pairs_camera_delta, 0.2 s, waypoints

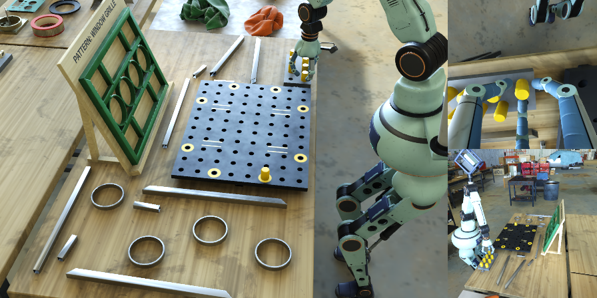R 300 -278 1888, 1 75 66, -71 47 -52, 38, tips 0 -27 146, 23 13 146, -23 14 146. Base. Camera 1098, -1 -75 -67

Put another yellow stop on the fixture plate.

position x=+0 y=+0 z=+0 grip=-6 thumb thumb_x=+0 thumb_y=+5 thumb_z=+0 index index_x=-5 index_y=-3 index_z=+0 middle middle_x=+4 middle_y=-3 middle_z=+0 | base forward=+0 left=+0 turn_left=+0.0
